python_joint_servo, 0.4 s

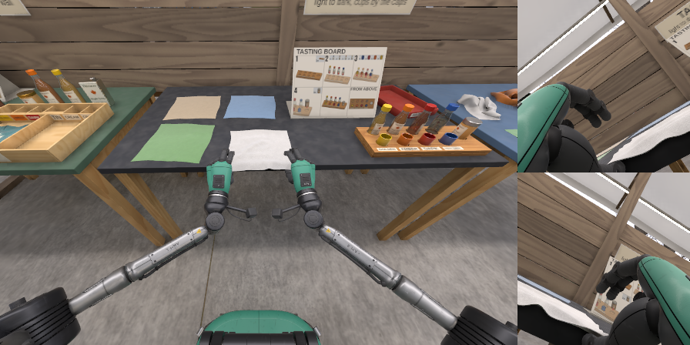R joints 21 32 -45 99 -87 -38 121, 593 -103 25, 89 19 -42, 42 -1 91, 50, tips 15 14 124, 24 79 125, 6 79 125, -10 40 66, -21 40 59. L joints 28 33 -56 99 -78 -52 111, 590 99 26, 91 -4 -41, -41 0 -91, 50, tips 15 -14 124, 23 -79 125, 6 -79 125, -10 -41 66, -21 -39 60. Torso joints 219. Base. Head 0 38. Camera 152 0 448, 68 0 -73, 0 -100 0
right.servo_j([0.360, 0.564, -0.777, 1.724, -1.517, -0.657, 2.112])
right.gripper.move(0.050)
right.move_thumb(0.015, 0.014, 0.124)
right.move_index(0.024, 0.079, 0.125)
right.move_middle(0.006, 0.079, 0.125)
right.move_ring(-0.010, 0.040, 0.066)
right.move_little(-0.021, 0.040, 0.059)
left.servo_j([0.481, 0.580, -0.971, 1.725, -1.362, -0.911, 1.933])
left.gripper.move(0.050)
left.move_thumb(0.015, -0.014, 0.124)
left.move_index(0.023, -0.079, 0.125)
left.move_middle(0.006, -0.079, 0.125)
left.move_ring(-0.010, -0.041, 0.066)
left.move_little(-0.021, -0.039, 0.060)
torso.move(0.219)
base.move(0.000, 0.000, 0.000)
head.move(0.001, 0.665)

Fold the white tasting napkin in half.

right.servo_j([0.358, 0.564, -0.781, 1.718, -1.528, -0.662, 2.124])
right.gripper.move(0.039)
right.move_thumb(0.015, 0.019, 0.124)
right.move_index(0.024, 0.074, 0.125)
right.move_middle(0.006, 0.074, 0.125)
left.servo_j([0.481, 0.578, -0.973, 1.717, -1.369, -0.912, 1.941])
left.gripper.move(0.039)
left.move_thumb(0.015, -0.020, 0.124)
left.move_index(0.023, -0.074, 0.125)
left.move_middle(0.006, -0.074, 0.125)
left.move_little(-0.021, -0.039, 0.059)
